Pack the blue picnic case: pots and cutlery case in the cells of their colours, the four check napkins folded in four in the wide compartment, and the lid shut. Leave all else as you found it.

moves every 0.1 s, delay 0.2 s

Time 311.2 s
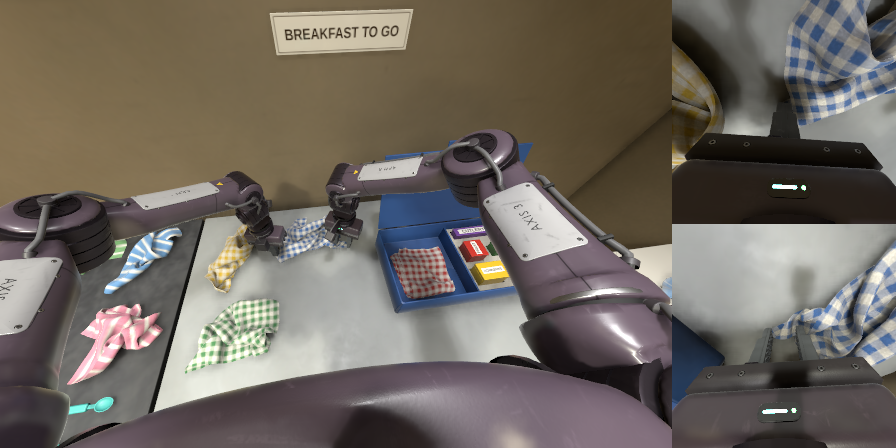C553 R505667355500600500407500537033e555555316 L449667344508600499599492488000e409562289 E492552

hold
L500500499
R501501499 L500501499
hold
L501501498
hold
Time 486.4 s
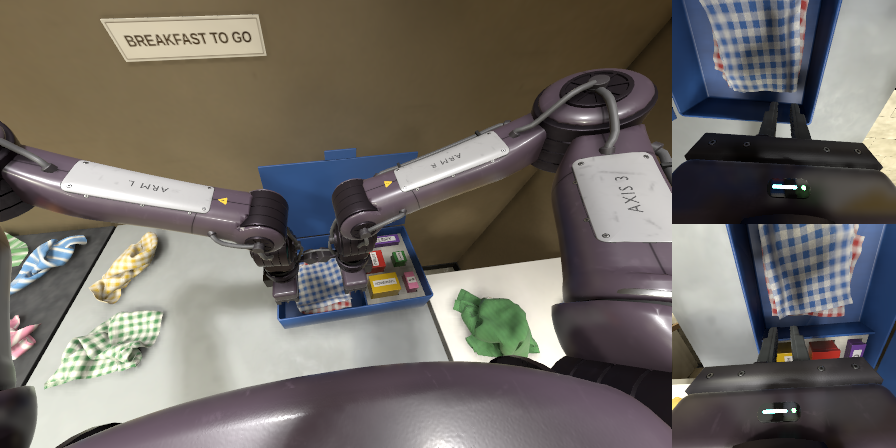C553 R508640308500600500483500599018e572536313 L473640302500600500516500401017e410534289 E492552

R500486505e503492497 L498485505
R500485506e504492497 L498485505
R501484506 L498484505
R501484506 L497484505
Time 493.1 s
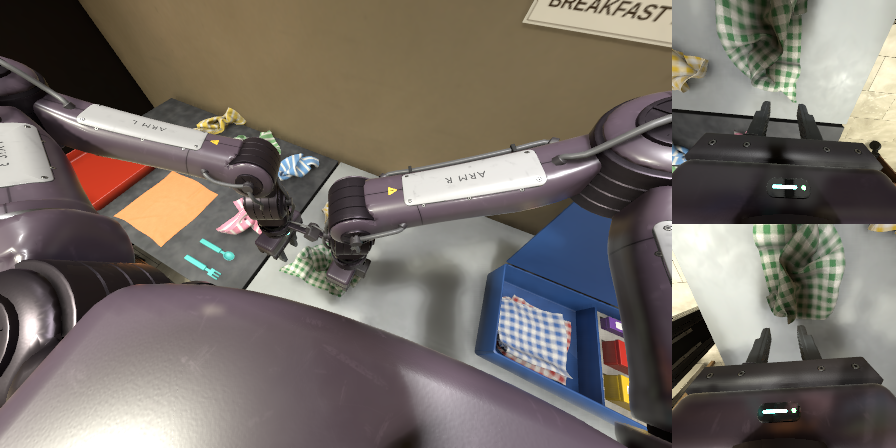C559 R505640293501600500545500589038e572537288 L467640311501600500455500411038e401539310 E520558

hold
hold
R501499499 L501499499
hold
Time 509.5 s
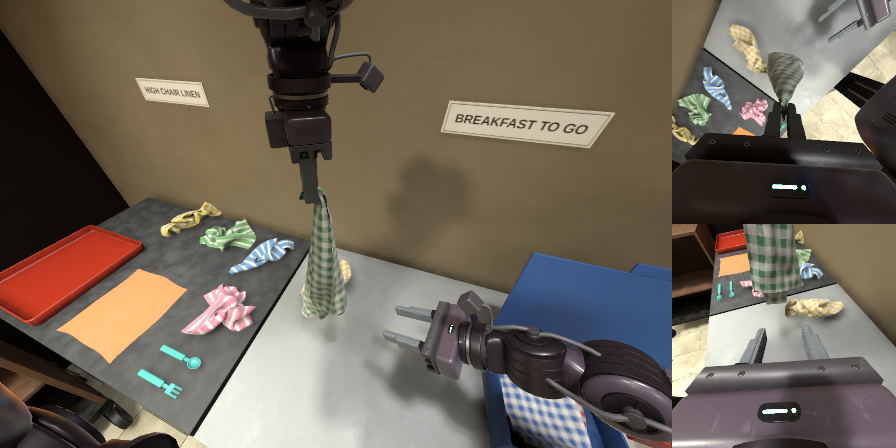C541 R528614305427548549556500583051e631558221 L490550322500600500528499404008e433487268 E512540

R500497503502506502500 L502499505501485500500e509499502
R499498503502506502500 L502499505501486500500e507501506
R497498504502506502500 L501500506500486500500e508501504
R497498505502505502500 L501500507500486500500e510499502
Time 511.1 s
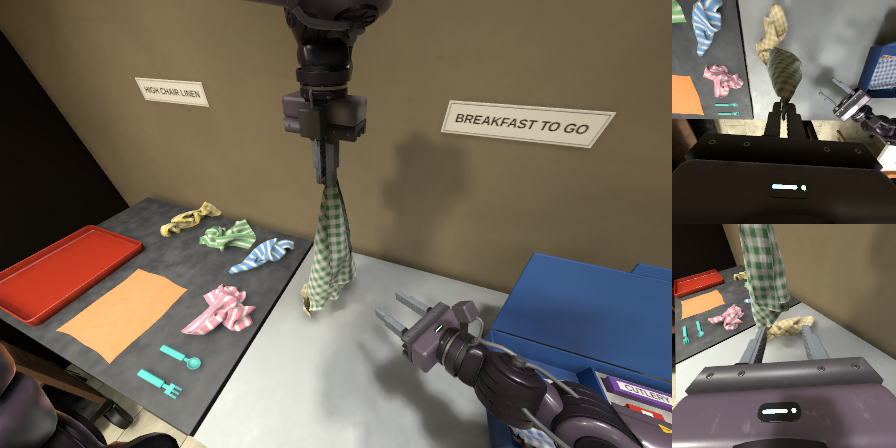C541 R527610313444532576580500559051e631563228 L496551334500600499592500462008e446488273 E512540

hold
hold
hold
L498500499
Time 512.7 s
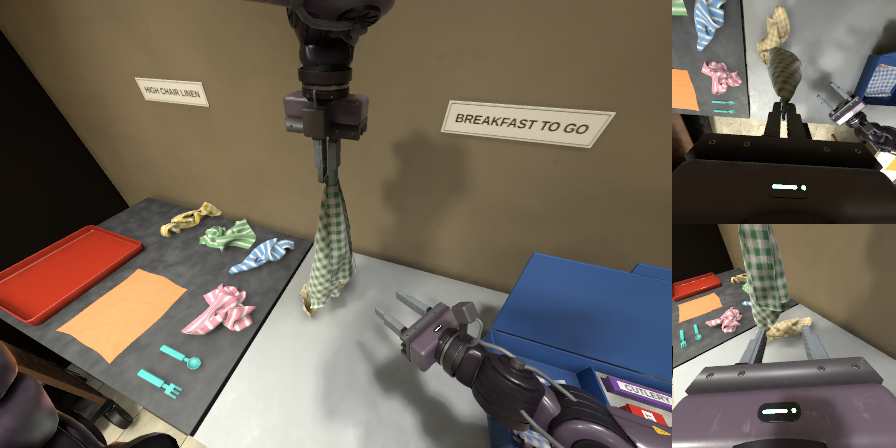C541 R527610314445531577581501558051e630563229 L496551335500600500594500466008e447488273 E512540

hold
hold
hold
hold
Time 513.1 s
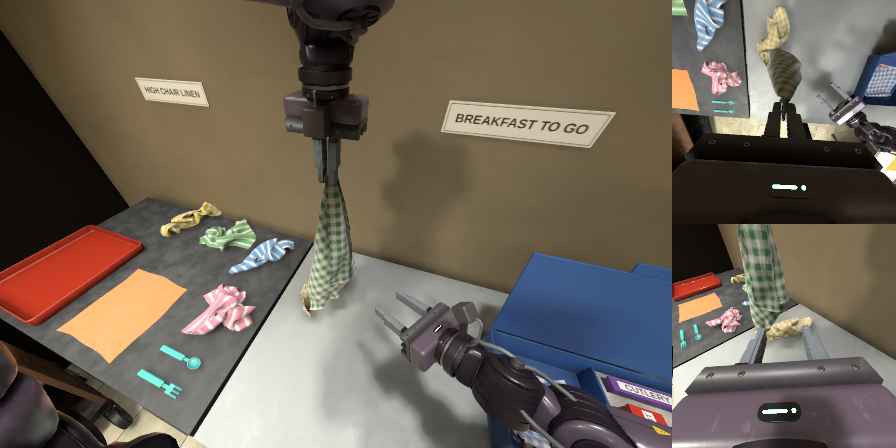C541 R527610314445531577581501558051e630563229 L496551335500600500594500466008e447488273 E512540

hold
hold
hold
hold
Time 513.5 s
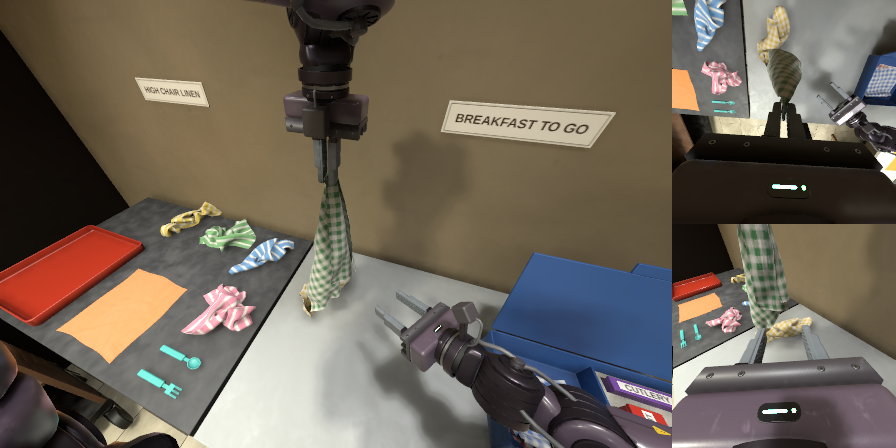C541 R527610314445531577581501558051e630563229 L496551335500600500594500466008e447488273 E512540

hold
hold
hold
hold
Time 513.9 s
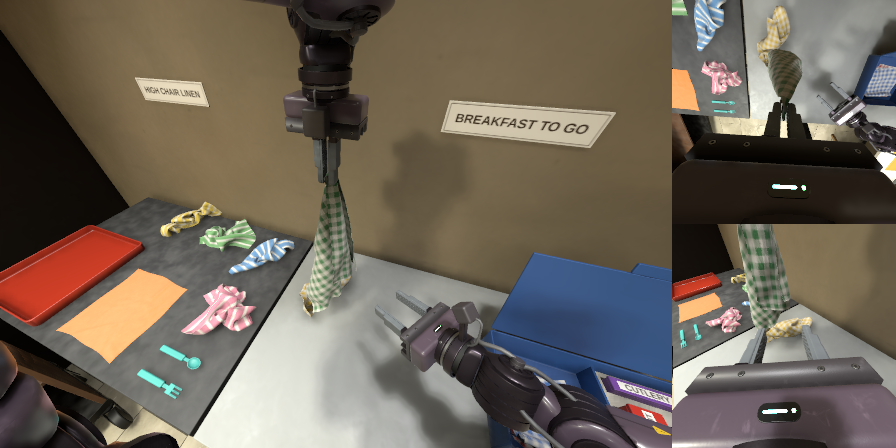C541 R527610314445531577581501558051e630563229 L496551335500600500594500466008e447488273 E512540

R492498505501503500478
R486497511502505501500
R484498513502506501500
R485498514503506501500
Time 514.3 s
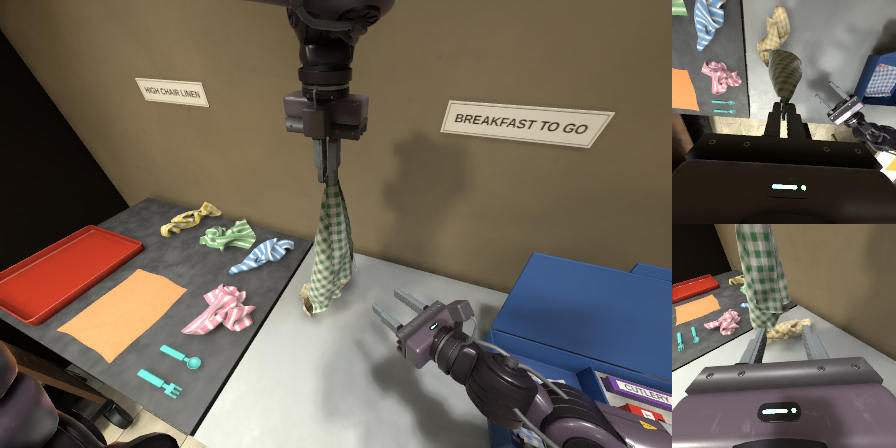C541 R524609316447530579583501556051e630564232 L496550335500600500594500466008e447488273 E512540

R485497513503505501500e487511534
R486498512502505501500
R488499514502505500500
R489500515501504500500
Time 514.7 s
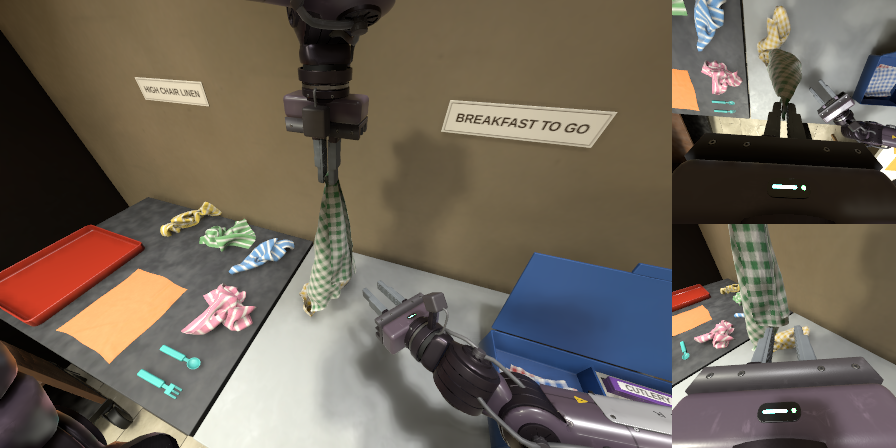C541 R518608322453526584587500549029e625569247 L496550335500600500594500466008e447488273 E512540

R491500516501503500500
R492501515501503501500
R494500509
R497499502501501500500
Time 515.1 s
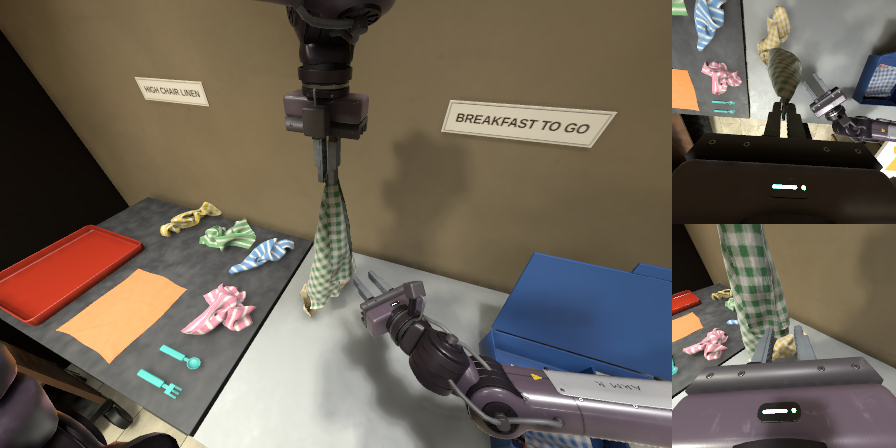C541 R514609329458525587590500543029e619573257 L496550335500600500594500466008e447488273 E512540

hold
hold
hold
hold
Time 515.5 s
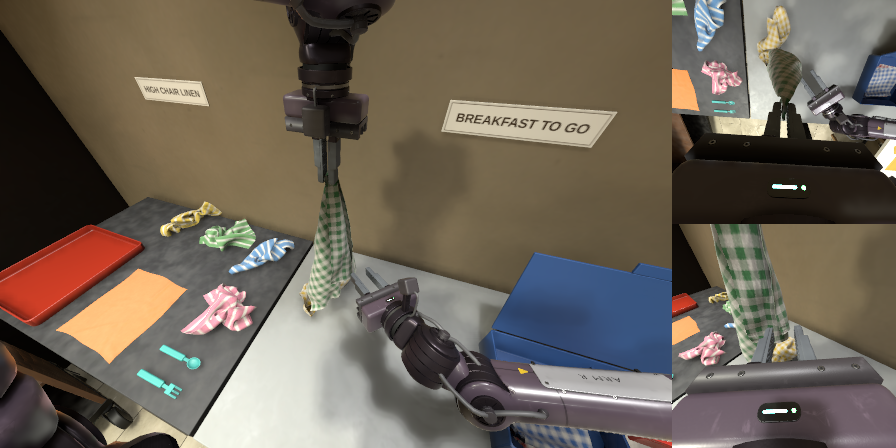C541 R513609331459523588591500542029e617575260 L496550335500600500594500466008e447488273 E512540

hold
hold
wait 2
R499501503
R499502507
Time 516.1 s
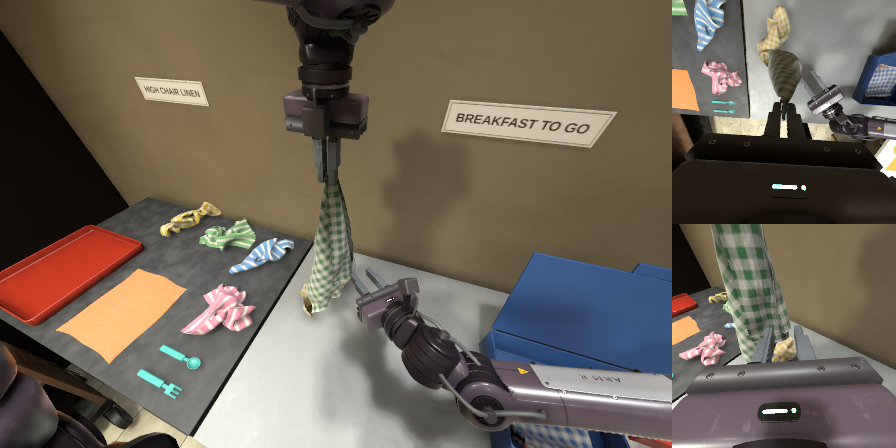C541 R513609331459524588591500542029e617575260 L496550335500600500594500466008e447488273 E512540

R498502509499499499500
R498502509
R497502509e496496507
R495501509
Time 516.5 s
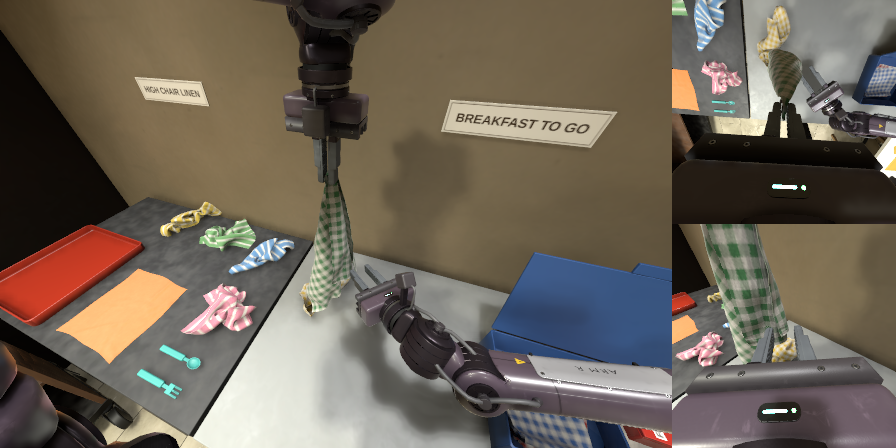C541 R513610334459524588590500543029e617574260 L496550335500600500594500466008e447488273 E512540

R494501509
R494501509
R496501505
hold
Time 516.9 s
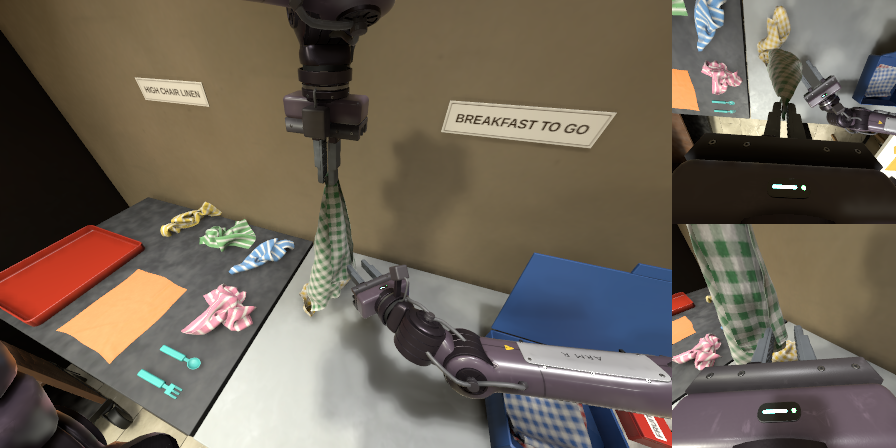C541 R511611339459525588590500543029e615574263 L496551335500600500594500466008e447488273 E512540

hold
hold
hold
hold
hold
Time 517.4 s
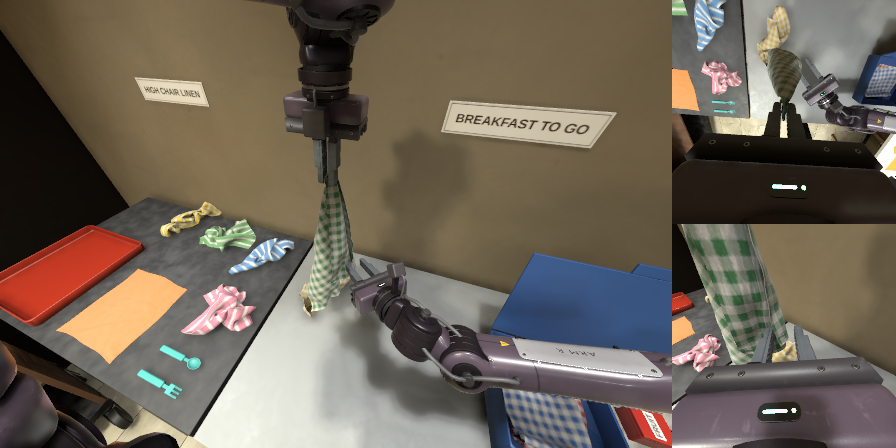C541 R511611340459525588590500543029e614574264 L496551335500600500594500466008e447488273 E512540

hold
hold
hold
hold
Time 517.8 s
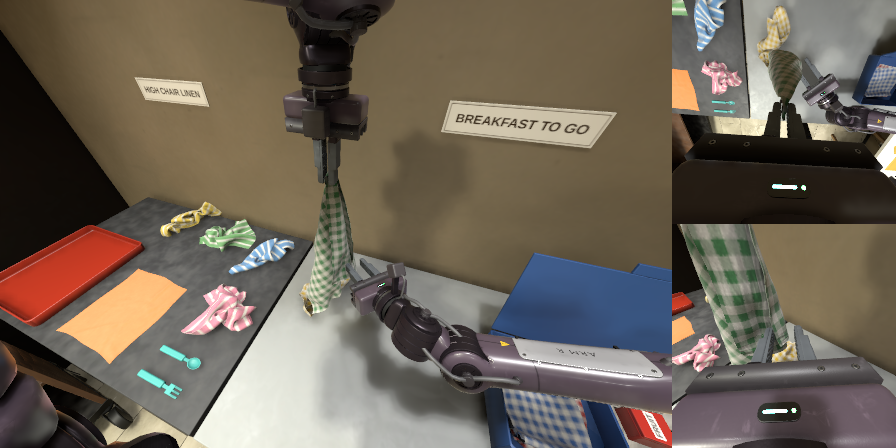C541 R511611340459525588590500543029e614574264 L496551335500600500594500466008e447488273 E512540

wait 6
R499499500500500500471
R498499501
R498499501501500501500
R498499501
hold
hold
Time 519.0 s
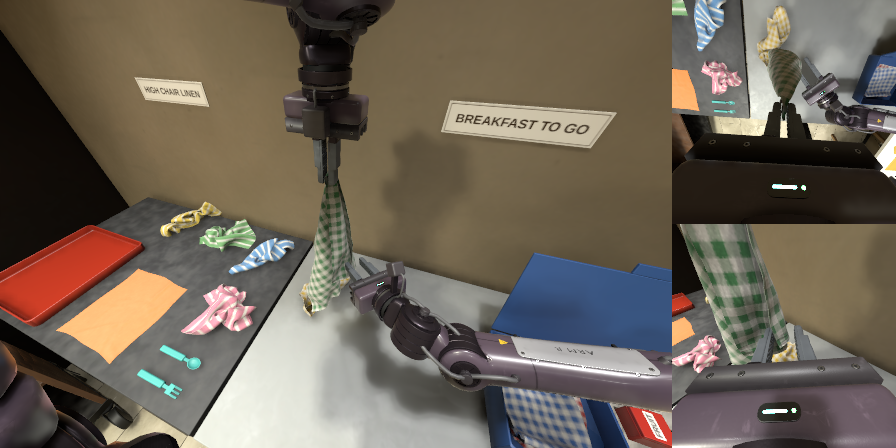C541 R510611341459524588590500543028e614574265 L496551335500600500594500466008e447488273 E512540

hold
hold
hold
hold
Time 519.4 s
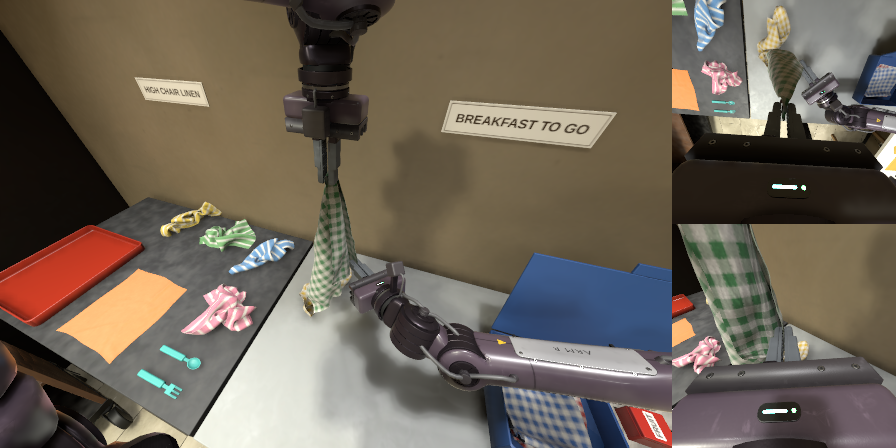C541 R510611341458524588590500543002e614574265 L496551335500600500594500466008e447488273 E512540

hold
hold
hold
hold
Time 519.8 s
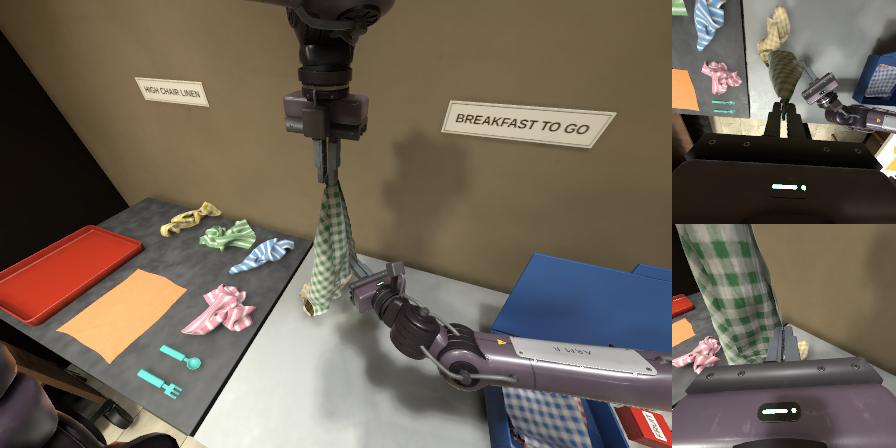C541 R510611341458524588590500543002e614574265 L496551335500600500594500466008e447488273 E512540

hold
hold
hold
hold
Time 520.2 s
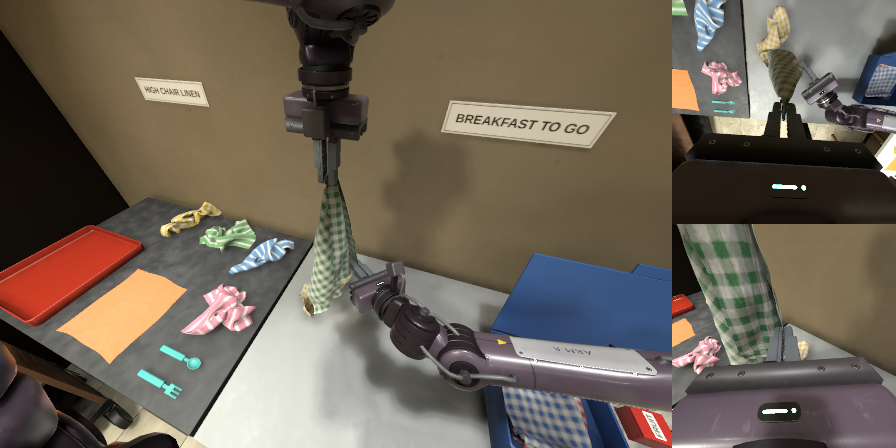C541 R510611341458524588590500543002e614574265 L496551335500600500594500466008e447488273 E512540

hold
hold
R507498495496496497500 L500502498500505500500
R515496491493492495500 L500504496500511500500
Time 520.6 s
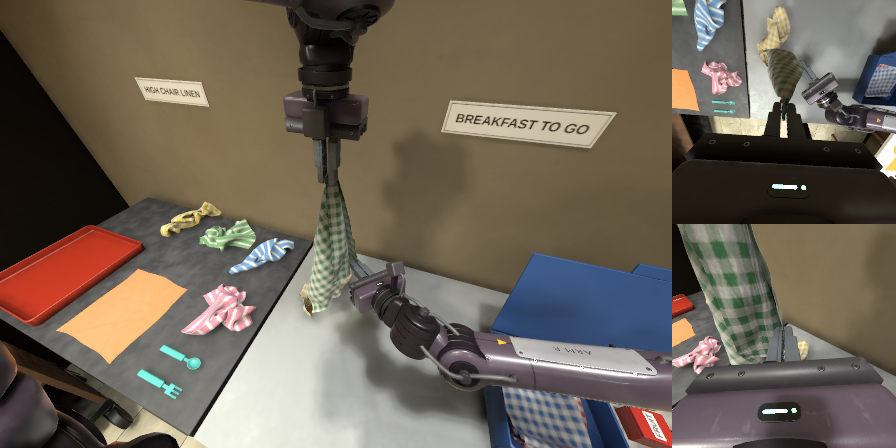C541 R510611341458524588590500543002e614574265 L496551335500600500594500466008e447488273 E512540

R520495488491490494500 L501505495500514500500
R519495488491490494500 L502505495500514500500
R519496489491490494500e514476478 L501505496500514500500
R519496489491490494500e510478480 L500505496500514499500
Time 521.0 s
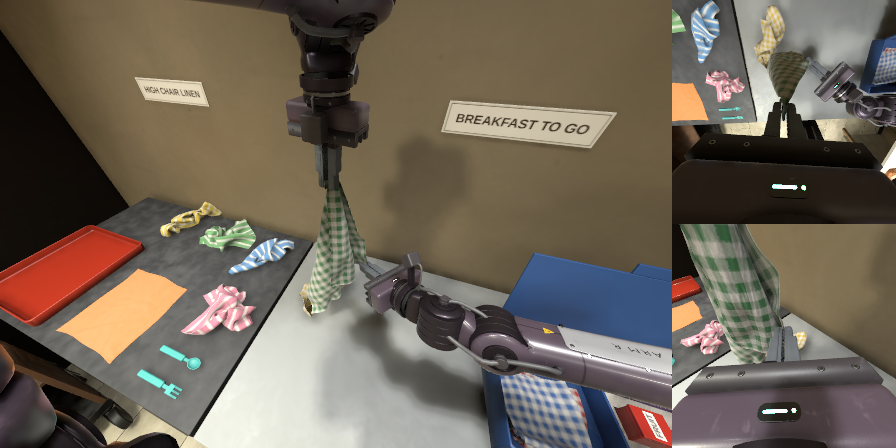C541 R517609337451536579585499553002e621567257 L497553334500600500587500451008e446488273 E512540

R518496489491490494500e509482482 L500505496500514499500
R518495489491491493500e506485486 L500506496500514500500
R519494488491491492500e504484488 L501507495500514500500e497502507
R520493488492491491500 L502508493500513500500e495504508
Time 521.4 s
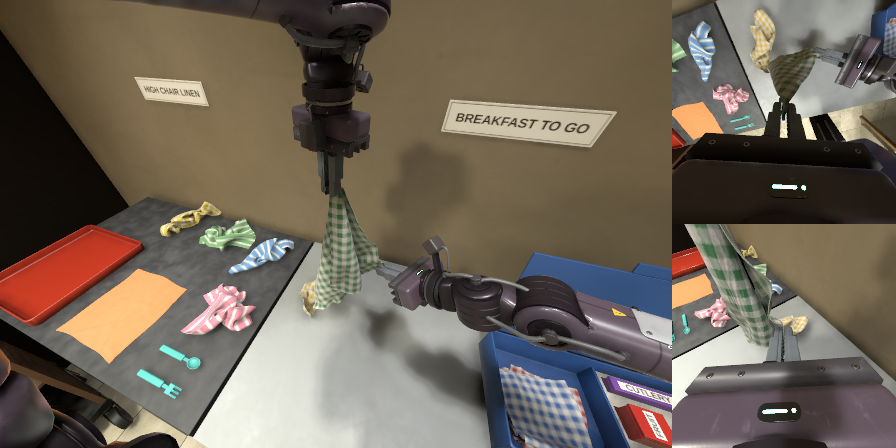C541 R526608333444550566576499565002e626557247 L497555333500600500574499433008e444488272 E512540

R520492489492491490500 L502509494500513500500
R519491489492491489500 L502509494500513500500
R519491488492491489500 L502509494500513499500e495505510
R520491488492491490500 L502510493500513499500e495506510
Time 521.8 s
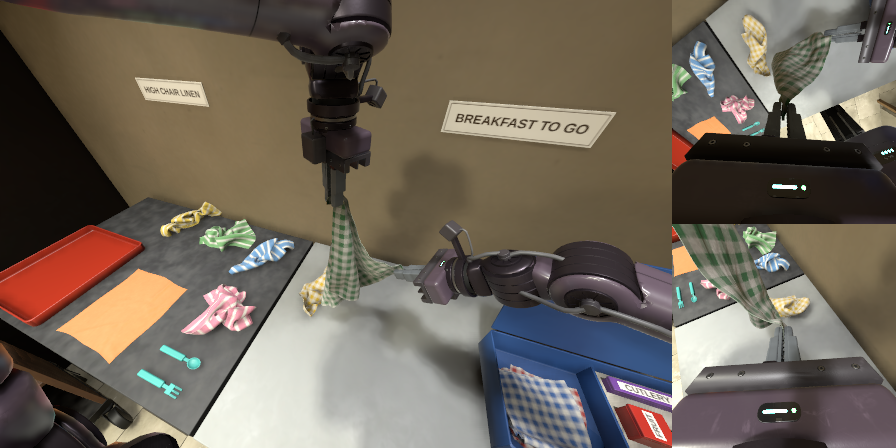C541 R535605328444565551566498575002e628551241 L499559330500600499559500419008e442489274 E512540

R520491489492491490500 L502510494500513500500e498504506
R520491488492491490500 L502509493501514500500e499504507
R520490488492491490500 L503509493501514500500e497505510
R519490489493491489500 L503510493500513500500
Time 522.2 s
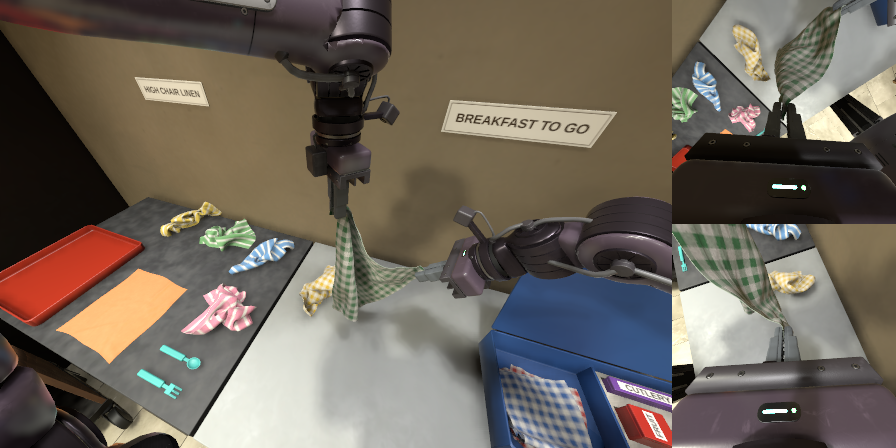C541 R545601323449579535555499583002e628546240 L500564328500600500541500409008e440490277 E512540

R517489490494491488500 L503511494500512500500
R516488490495491487500 L502512494500511499500
R516486490495491487500 L502512494500511499500
R515485490495492487500e487474511 L503513494500511500500e502506509
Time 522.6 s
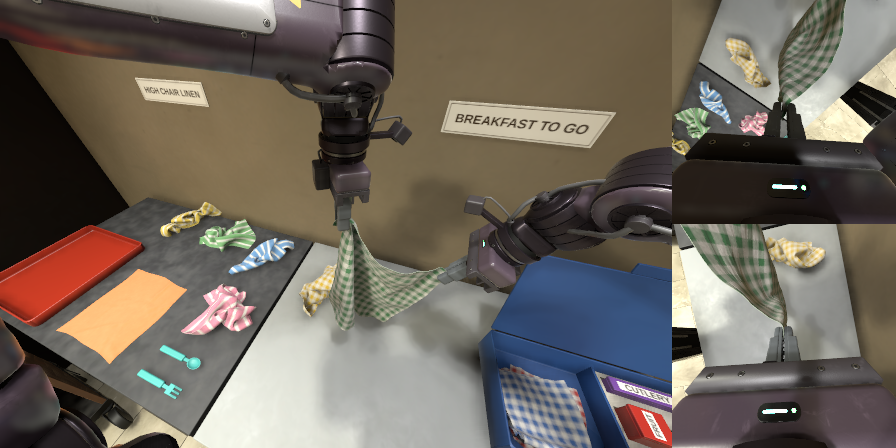C541 R554596318460589520543499590002e625539243 L502569326500600500522500402008e438492280 E512540

R515486491496492487500e485469508 L504513494500511500500e502508513
R516485491496492487500e484469506 L503513494500511500500e501507511
R516485490495492487500e482469506 L503512494500511500500
R516485490496492487500e480469504 L503512494500511500500
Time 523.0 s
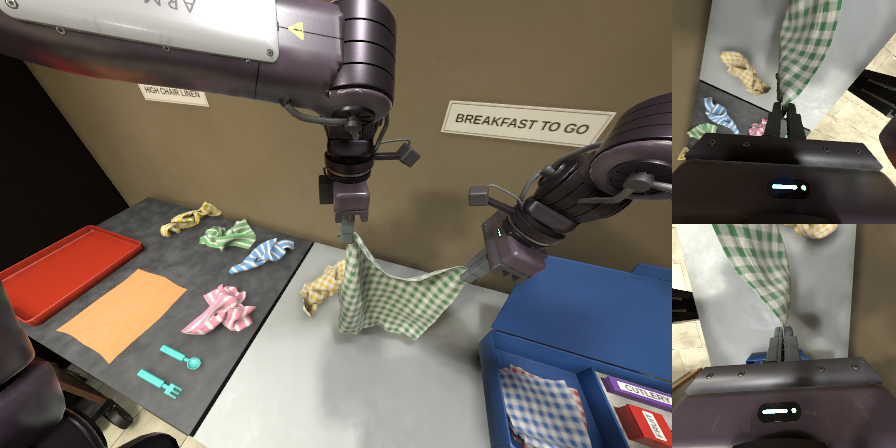C541 R562590315477597510532498595002e621529246 L504575323500600500504500400008e437494283 E512540

R516484491496492487500e476465501 L503512494500511499500
R515485491496492487500e474465499 L503512495500510499500
R508490494e482478499 L501507496500506500500
R502497498499499497500
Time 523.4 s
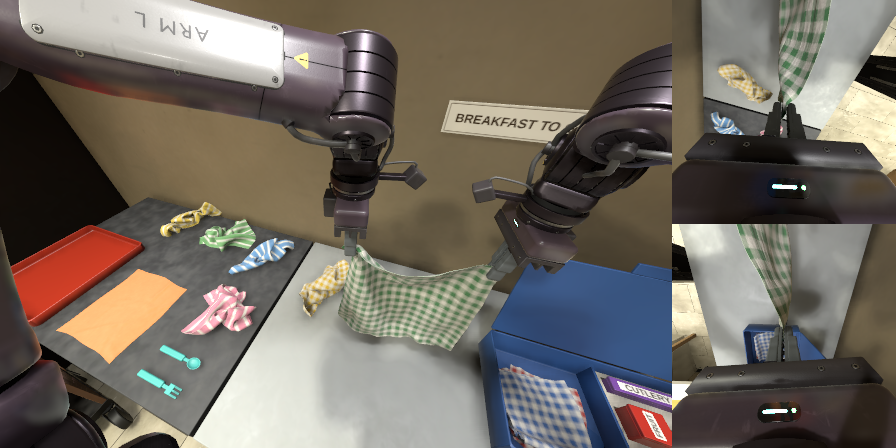C541 R570583311496600501519500598002e612514246 L506580321500600500487500401008e437496286 E512540

R500500499
hold
hold
hold
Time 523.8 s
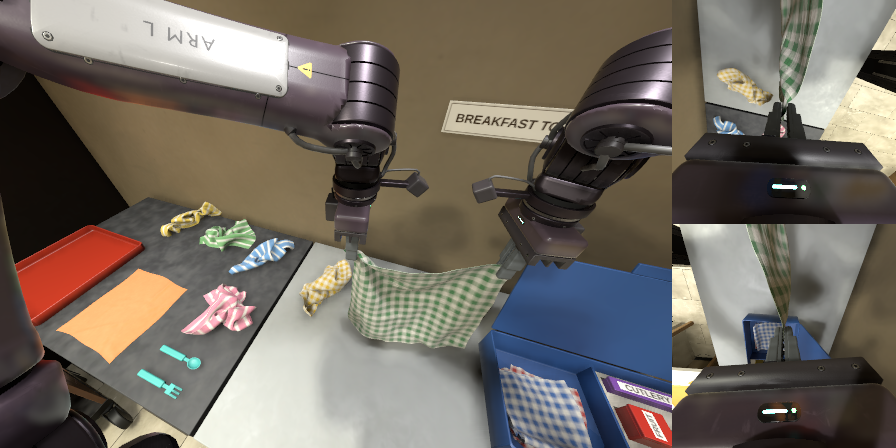C541 R571582310501600500517500599002e608508245 L507582321500600499484499401008e438496286 E512540

hold
hold
hold
L499499500
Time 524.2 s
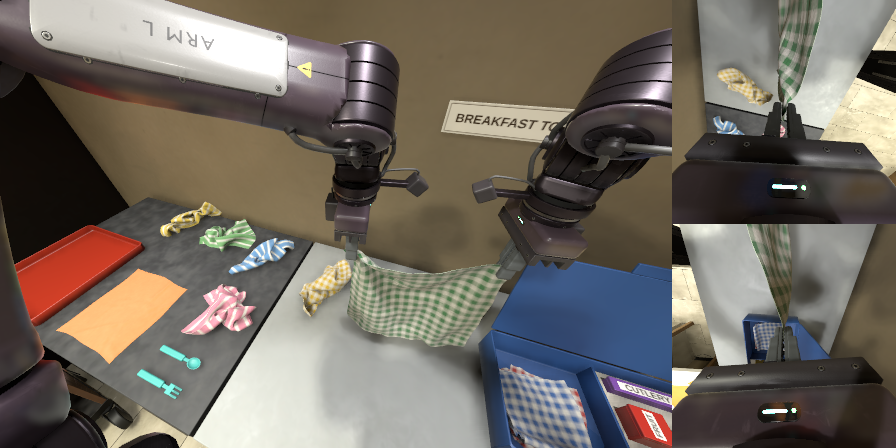C541 R571582310501600500517500599002e608508245 L507582321500600500484500401008e438496286 E512540

hold
hold
hold
hold
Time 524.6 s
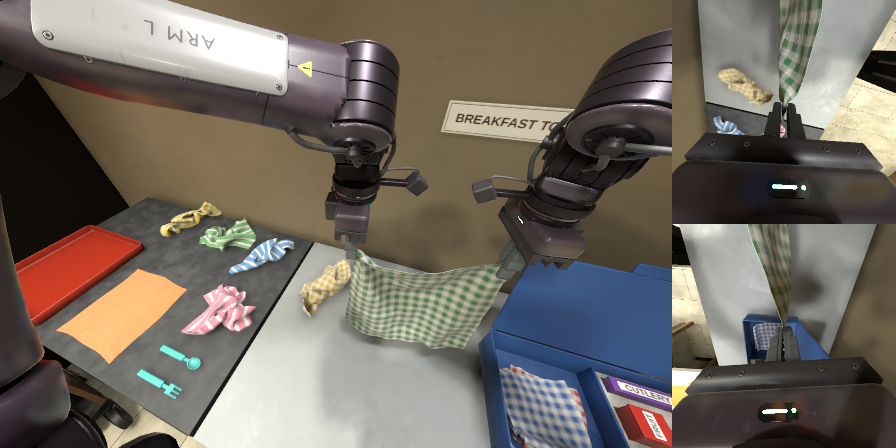C541 R571582310501600500517500599002e608508245 L507581321500600499484499401008e438496286 E512540

hold
hold
hold
hold
